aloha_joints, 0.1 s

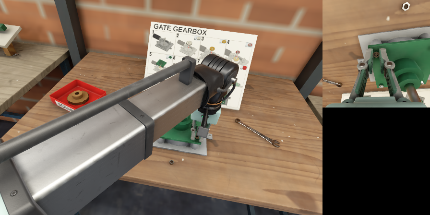R joints 4 89 123 123 0 -89 150, 754 -48 67, 0 0 -100, -44 90 0, 12. Torso joints 682. Base. Camera 384 -172 512, 59 44 -68, 64 -76 6
[0.068, 1.546, 0.123, 0.123, -0.002, -1.547, 2.622, 0.13, 0.682, 0.000, 0.000, 0.000]

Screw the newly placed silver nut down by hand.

[0.068, 1.546, 0.123, 0.123, -0.002, -1.547, 2.692, 0.29, 0.682, 0.000, 0.000, 0.000]
